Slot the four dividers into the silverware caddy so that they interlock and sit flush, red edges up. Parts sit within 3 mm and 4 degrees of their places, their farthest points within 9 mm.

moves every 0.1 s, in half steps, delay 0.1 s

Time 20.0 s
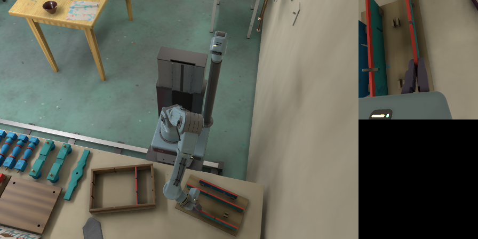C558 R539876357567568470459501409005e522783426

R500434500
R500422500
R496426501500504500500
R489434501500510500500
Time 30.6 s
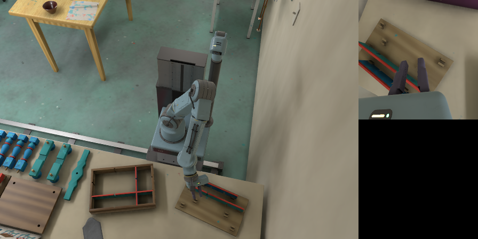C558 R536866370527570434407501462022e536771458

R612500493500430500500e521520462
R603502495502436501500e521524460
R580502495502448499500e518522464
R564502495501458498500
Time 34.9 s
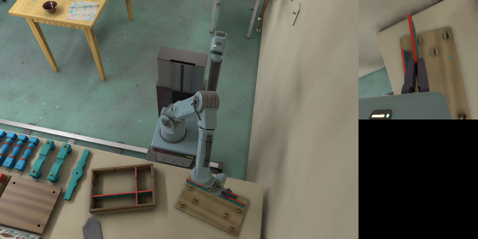C558 R569861371565570472460501408005e537775449

R422500518500490500500
R405500522500488500500e464492488
R392500524500486500500e461494485
R386502529500484500500e457496482
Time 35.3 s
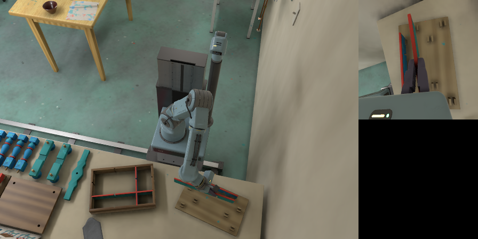C558 R550861375568570477468501405005e529773447

R382502528502484501500e454498477
R385500527502486501500e455500473
R384500528500484500500e457504469
R384502528499484502500e457508467
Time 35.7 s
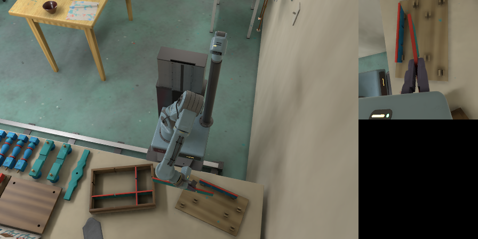C558 R528861380570570485478501403005e521772443

R381502527499484502500e454512463
R381500527500484500500e451516460
R385500527500484500500e449520459
R382502528500484500500e443522459
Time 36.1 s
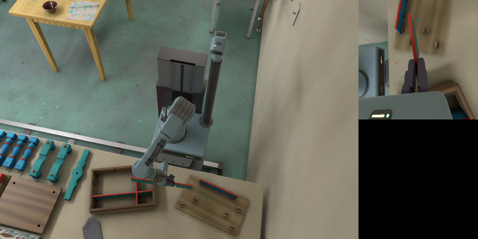C558 R499861387571570494491500400005e508776433

R383502526500486500500e438524460
R383500526499486502500e436526462
R391500526499486502500e437528466
R400502524500486500500e440528471
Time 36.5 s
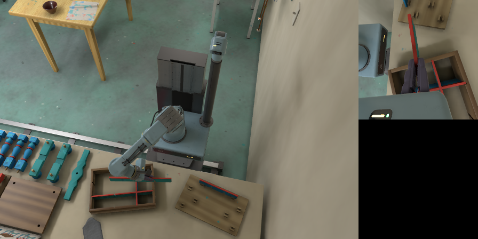C558 R473861393571570501502500400005e494781425

R418502519500488500500
R436500514500492500500
R458502509500494500500
R478506504
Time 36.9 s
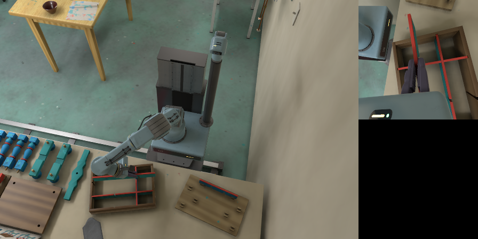C558 R457861397571570507510499400005e485785422

R493512502
R498516501499500502500
R498520499
R501520498
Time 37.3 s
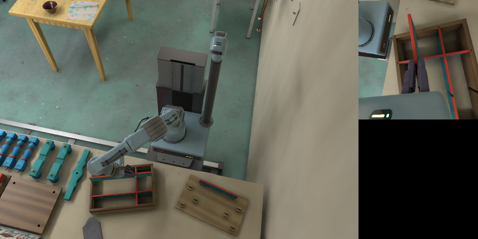C558 R454864397571570507511499401005e483788420

R500516500
R500508500
R500502500
hold
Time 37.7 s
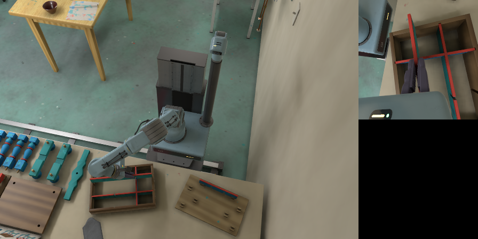C558 R454867397571570508511499401005e483789418

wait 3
R499502502
R499504504500498500500
R499510504
R499514502
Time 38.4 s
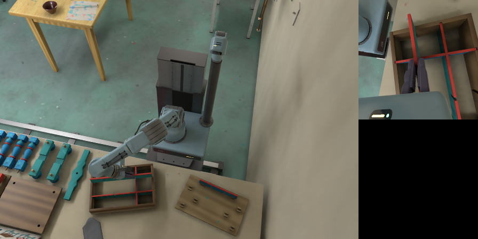C558 R454867398571570508512499401005e483789418

R500512500
R500506500
hold
hold
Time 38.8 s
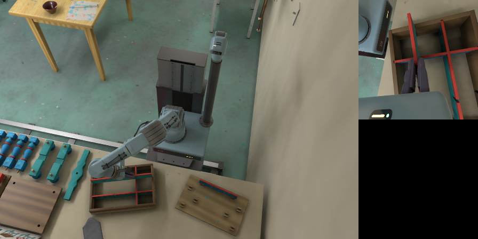C558 R454869398571570508512499401005e482790417

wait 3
R502494499
R502488499
R500490500
R498496499500502500500
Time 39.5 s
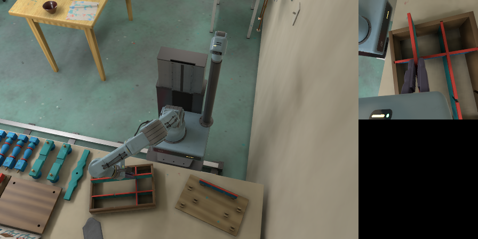C558 R454868398571570508512499401005e483790418

R498502499
R500506500
R500510500
R500508500
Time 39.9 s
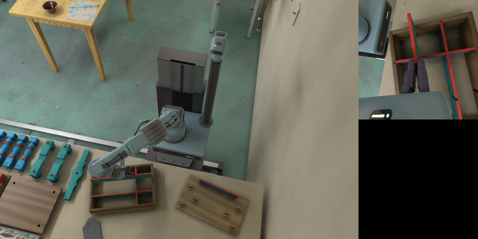C558 R454869398571570507511499401005e482790418

R500504500
R500502500
hold
hold
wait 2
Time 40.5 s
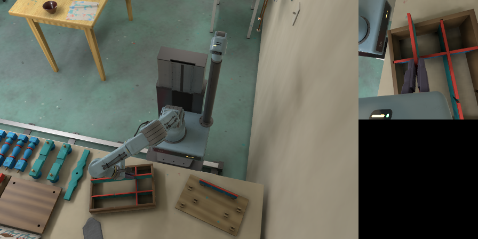C558 R454870398571570507511499401005e482790417

hold
R500504500e506506493
R500510500501500502500
R500516500
R500526500
R501536498
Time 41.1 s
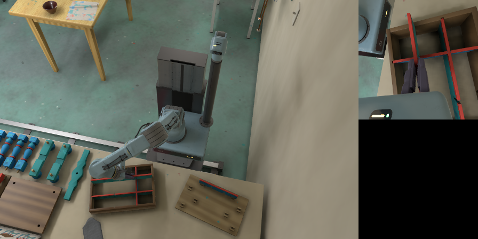C558 R454872398571570508511500401005e483793415

R501538498
R500536500499500502500
R500530500
R500524500
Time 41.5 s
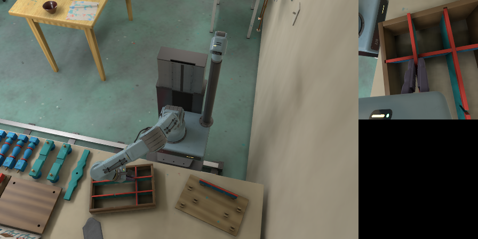C558 R454878398571570508511500401005e482796412

R500516500
hold
R500512500
hold
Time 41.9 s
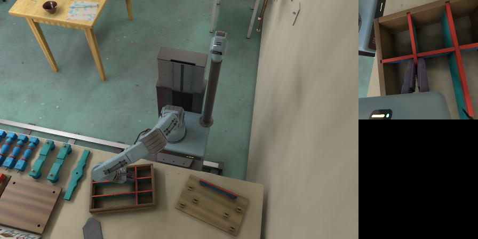C558 R454880398571570508511500401005e482797411

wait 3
R498508499
R500504500501500502516
R500502500
hold
hold
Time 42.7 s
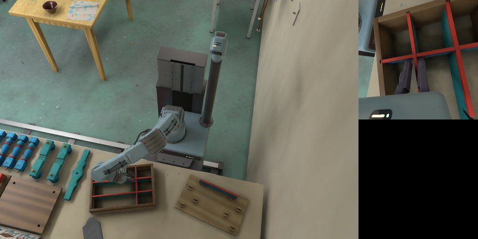C558 R454881398570571508511500401022e482797411

hold
R499496498
R499488496
R501472496
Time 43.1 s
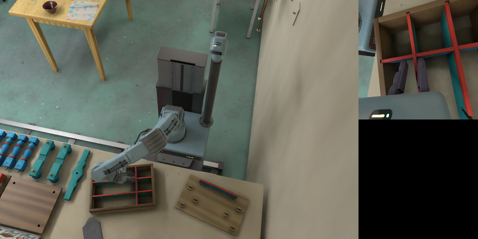C558 R454880397570571508511500401022e482797411

R504458499
R513448499500502500500e518468526
R528448497500504500500
R549462495500506500500
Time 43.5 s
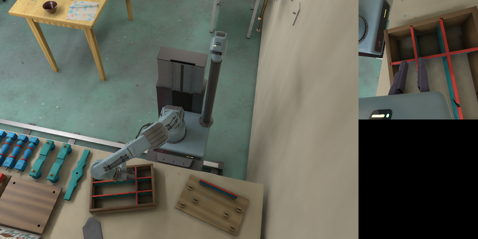C558 R457869397570571507510500400022e486789417

R568478494501510498500
R588490489501514498500
R605496487500514500500e568466533
R615498488500516500500e574468539
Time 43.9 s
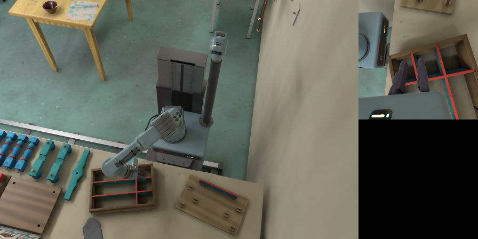C558 R473866395571571502502501400022e494783423

R616500486500516500500e566470545
R615500488500516500500e561470550
R620500487500518500500e558472553
R618500487501518498500e552476554
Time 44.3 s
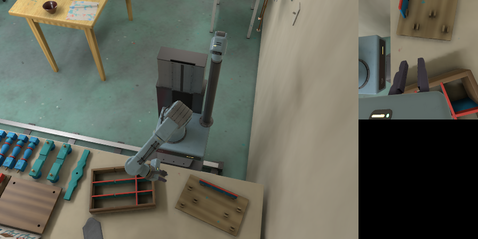C558 R499866393570571493489501401022e509776432

R616500486501516498500e544480551
R618500487500516500500e542482551
R617498489500516500500e541484548
R618498487498516499500e537488545
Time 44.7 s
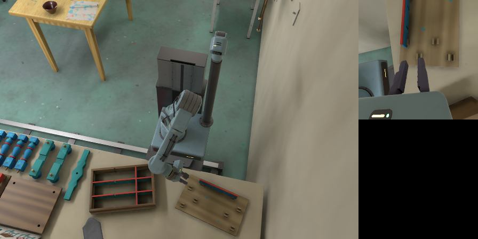C558 R528866390569571484475502403022e522771447

R616500486498516499500e535494539
R611500487501516498500e535498532
R603500487501516498500e534500526
R584500488500512500500e530502521
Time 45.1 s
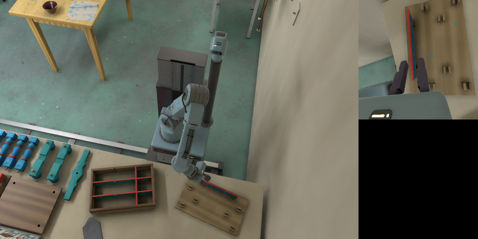C558 R553866387567570475463502407022e530770454

R565500491500508500500e525504513
R543506493498506499500
R524510496498504499500
R511514497
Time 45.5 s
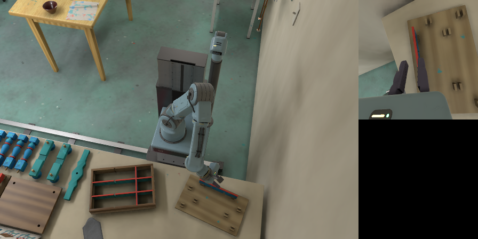C558 R563867386565571472459502409022e534771456

R502514499
R500510500
R500506500
hold
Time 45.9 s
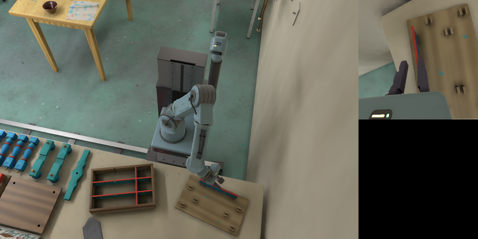C558 R564869386565570472459502409022e536772454

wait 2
R500502500
R500508500
R500522500
R499532502
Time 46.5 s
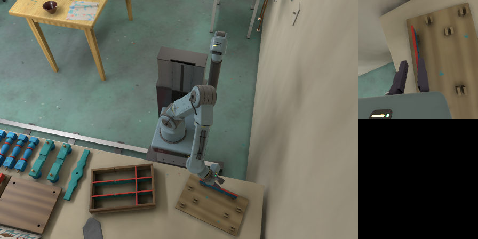C558 R564871386565570472459502409022e538773452

R501536502
R501534502
R501526502
R501514502
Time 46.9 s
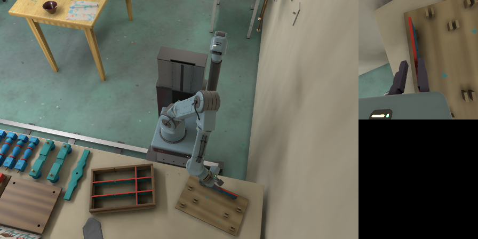C558 R564878386565570472459502409022e542777448

hold
hold
R500500500500500500478
R500500500
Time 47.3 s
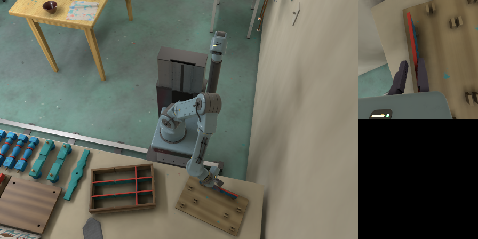C558 R564879387565570472459502409022e542777447

hold
hold
hold
hold
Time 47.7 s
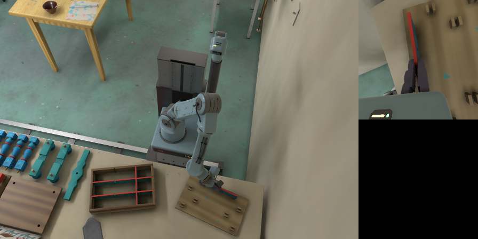C558 R564880387565570472459502409005e542777447

hold
hold
R500494500
R500486500
R500468500
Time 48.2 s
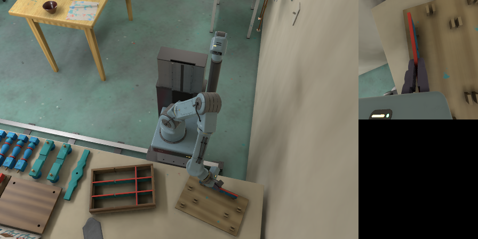C558 R564879387565570472459502409005e542777448

R500452500
R499438502e467470543
R498436501
R490450499500502500500
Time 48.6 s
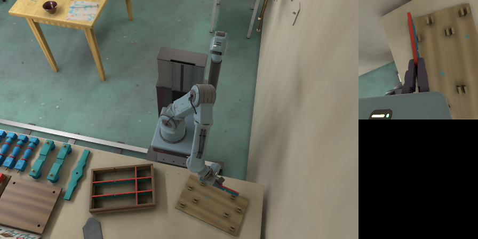C558 R564866387565570472459502409005e534770457

R476466498500506500500
R453484497500512500500
R430496499500516500500
R405500499500520500500
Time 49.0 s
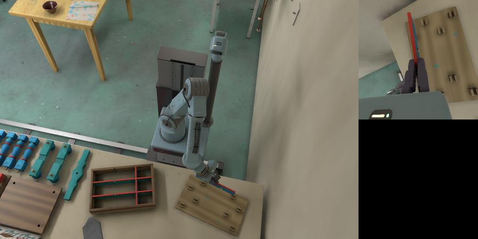C558 R554861387563570467452502413005e526767461

R388500498500524500500
R380500498500526500500e466492503
R376500499502528501500e471496500
R371500500502530501500
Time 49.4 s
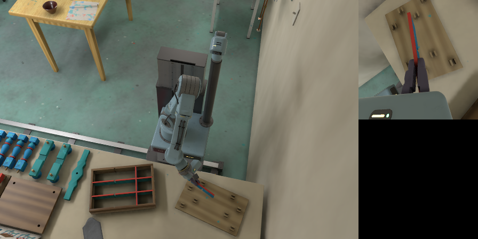C558 R528861386555570455436502424005e518765461

R370502498499530502500
R374502499499528502500
R372500498500528500500e484506469
R370500498500528500500e486510459
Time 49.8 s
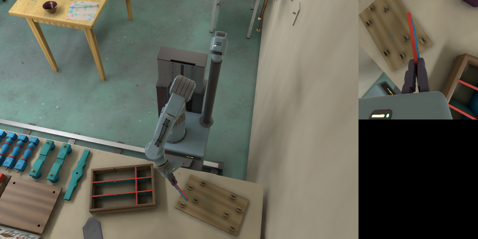C558 R503861386545570445422502437005e513765459

R370500498499530502500e484514454
R371500500499528502500
R371500500500528500500
R372500498500530500500
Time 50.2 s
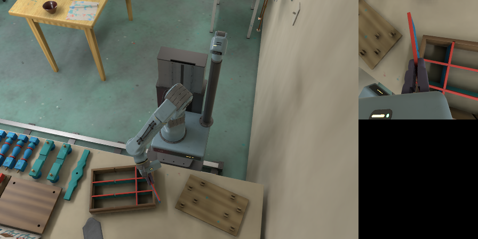C558 R471861385531571436409502458005e507769446

R374500499499528502500e463526446
R376500499499528502500e459528445
R384500499500526500500e454526454
R398500501500522500500
